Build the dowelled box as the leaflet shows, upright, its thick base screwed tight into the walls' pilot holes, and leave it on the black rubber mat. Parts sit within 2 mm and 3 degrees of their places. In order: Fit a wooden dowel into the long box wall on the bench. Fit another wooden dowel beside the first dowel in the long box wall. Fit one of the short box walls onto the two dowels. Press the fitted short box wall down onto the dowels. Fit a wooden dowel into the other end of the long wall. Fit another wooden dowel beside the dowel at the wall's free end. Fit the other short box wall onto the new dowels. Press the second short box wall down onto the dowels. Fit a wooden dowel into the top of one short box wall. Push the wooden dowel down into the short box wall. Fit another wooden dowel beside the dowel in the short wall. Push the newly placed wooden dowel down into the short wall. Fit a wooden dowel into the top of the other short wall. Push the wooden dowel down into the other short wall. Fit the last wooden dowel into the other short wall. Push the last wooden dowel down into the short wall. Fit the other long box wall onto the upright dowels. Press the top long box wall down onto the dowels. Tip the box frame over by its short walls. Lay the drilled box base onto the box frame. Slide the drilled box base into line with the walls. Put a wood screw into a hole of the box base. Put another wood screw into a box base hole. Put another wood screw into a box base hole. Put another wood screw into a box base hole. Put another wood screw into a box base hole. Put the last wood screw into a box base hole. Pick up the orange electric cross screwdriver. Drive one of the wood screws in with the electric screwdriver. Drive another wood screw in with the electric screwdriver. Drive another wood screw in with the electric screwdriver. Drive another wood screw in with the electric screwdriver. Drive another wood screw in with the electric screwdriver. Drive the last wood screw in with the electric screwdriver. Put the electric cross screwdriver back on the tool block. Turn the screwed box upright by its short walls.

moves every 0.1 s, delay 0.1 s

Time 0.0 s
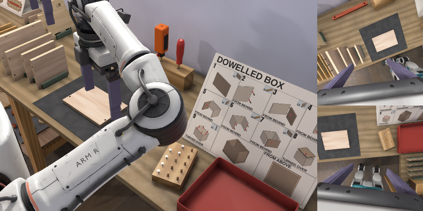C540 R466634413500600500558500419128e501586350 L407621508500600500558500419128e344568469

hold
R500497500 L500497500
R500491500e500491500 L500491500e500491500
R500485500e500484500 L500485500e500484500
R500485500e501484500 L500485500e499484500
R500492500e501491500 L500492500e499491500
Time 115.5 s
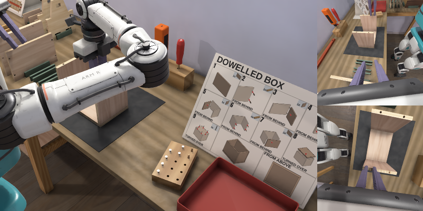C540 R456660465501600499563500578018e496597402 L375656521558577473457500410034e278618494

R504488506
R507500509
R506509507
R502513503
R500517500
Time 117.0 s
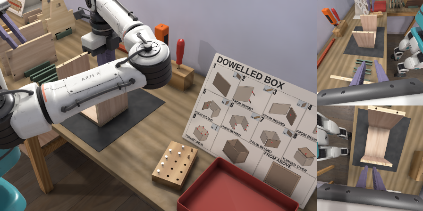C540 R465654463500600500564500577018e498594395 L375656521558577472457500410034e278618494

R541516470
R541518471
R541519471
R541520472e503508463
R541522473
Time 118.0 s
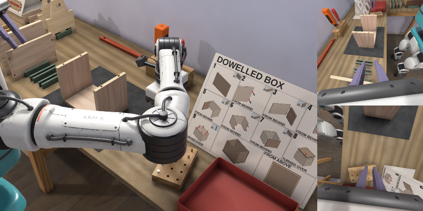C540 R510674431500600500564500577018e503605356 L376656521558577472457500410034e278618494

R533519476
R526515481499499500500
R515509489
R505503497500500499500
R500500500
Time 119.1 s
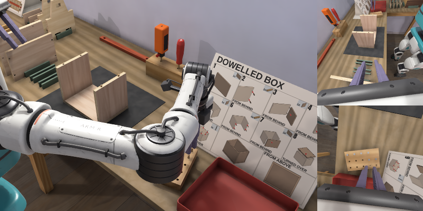C540 R526684420501600500563500578018e502608349 L375656521558577473457500410034e278618494

R500520500
R500516500e501499503
R500509500
hold
hold
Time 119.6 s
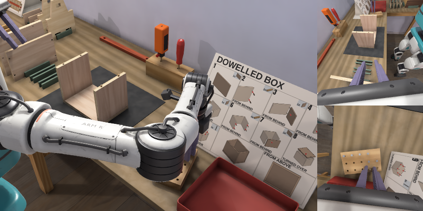C540 R525692420500600500563500578018e502609350 L376656521558577473457500410034e278618494

R500500499500500500482
hold
R500500500
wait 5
R500488500
R498475502
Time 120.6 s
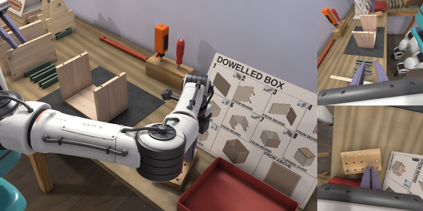C540 R525692420500600500563500578004e502609350 L376656521558577473457500410034e278618494

R488469511
R477469521
R469471529500500500500
R464475532
R463477533
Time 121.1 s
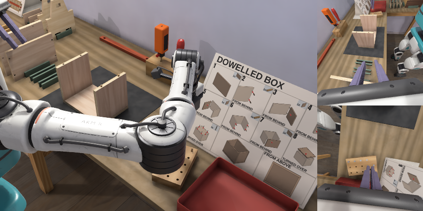C540 R517677428500600500563500578004e503606354 L375656521558577473457500410034e278618494

R463477534e504490531
R462477534e502488533
R461478533500501501500e500489535
R461479534e498489537
R462479534
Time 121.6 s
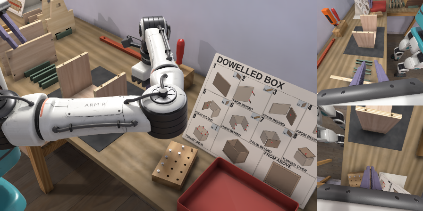C540 R496664446500600500563500577004e504601371 L376656521558577473457500410034e278618494

R462480534
R461480535
R461482535
R461484536e483486542
R461486537
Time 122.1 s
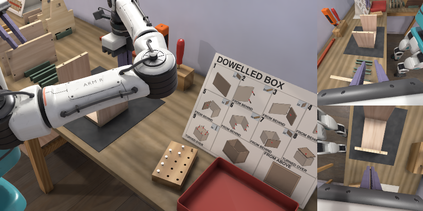C540 R475653465499600500564501577004e499595394 L376656521558577473457500410034e278618494

R461488538
R462492538
R463495540
R463498541501499500500e465495539
R463501542e460496538
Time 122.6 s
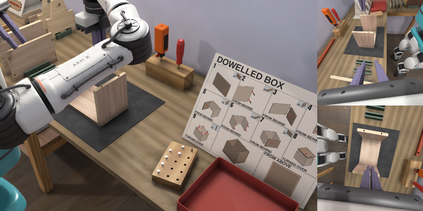C540 R453647485499600499564501577004e484590418 L376656521557577473457500410034e278618494

R465503543e457500536
R466505542501500499500
R470506538
R476506532
R487503519
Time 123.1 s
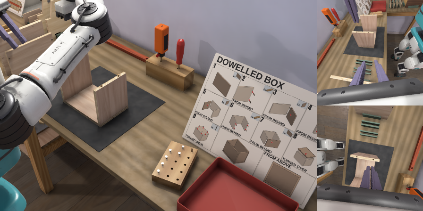C540 R436649505500600499563501578004e459591438 L376656521558577473457500410034e278618494

R497501507
hold
hold
hold
hold
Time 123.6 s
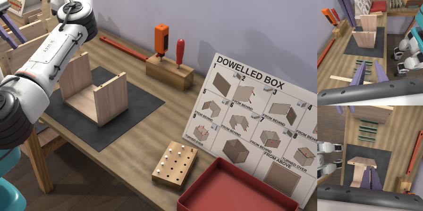C540 R431650512500600500563500578004e452592441 L376656521558577473457500410034e278618494

R500500500
hold
hold
R502509499
R503517499
R502519499
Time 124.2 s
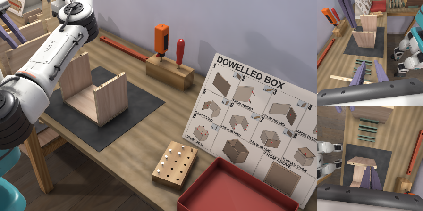C540 R431652512500600500563500578004e452593441 L375656521558577473457500410034e278618494

R501515500
R500508500
hold
hold
R500507500
R500511500
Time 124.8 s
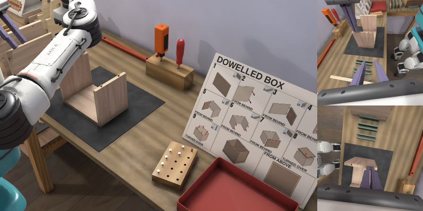C540 R431657512500600500563500578004e454596440 L375656521558577473457500410034e278618494

R500510500
hold
hold
R500507500500500501514
hold
R500507500499500500500
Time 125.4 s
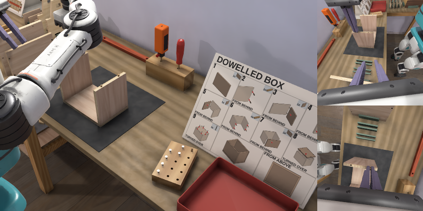C540 R432658512500600501563500578004e455597440 L375656521558577473457500410034e278618494

hold
hold
hold
hold
hold
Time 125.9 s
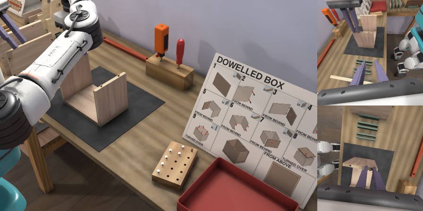C540 R432660512500600500563500578018e455598441 L375656521558577473457500410034e278618494

R499490500e499491499
R498482499
R496488495
R493501491
R495509494
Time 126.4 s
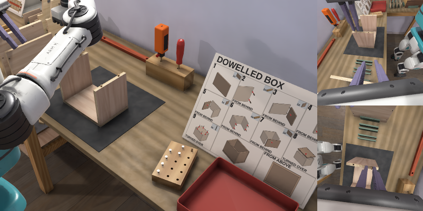C540 R430656510500600500563500578018e455594440 L375656521558577473457500410034e278618494

R498513498
R499518499
R500522499
R500519499
hold
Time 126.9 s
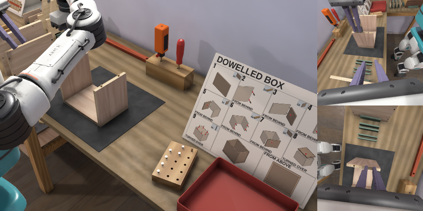C540 R429658509501600502563498577018e457596439 L375656520558577473457500410034e278618494

R499516499
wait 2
R500501499
R502488496
R514479486
R528478474e535485479
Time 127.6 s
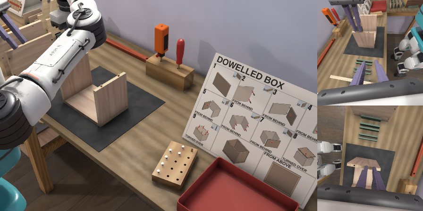C540 R430657509500600500563500578018e457595439 L376656521558577472457499410034e278618494

R538485467e543487471
R541492466
R541496466
R541499465
R541502464
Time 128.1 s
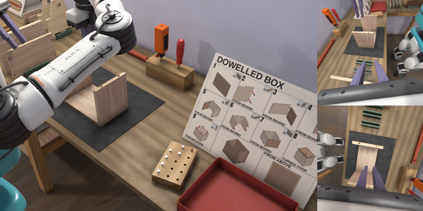C540 R447650494500600501563499577018e479591424 L376656521558577472457500410034e278618494

R541504465e530502462
R541507466e526503462
R540509466e523506462
R540512466e520508462
R540513467e517509462
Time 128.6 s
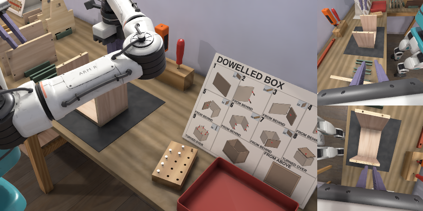C540 R471652474500600500563500578018e495593403 L375656521558577472457500410034e278618494

R539515468e515510462
R539517468e512510463
R539519468e509511465
R538521468e507511465
R538522469e505510466
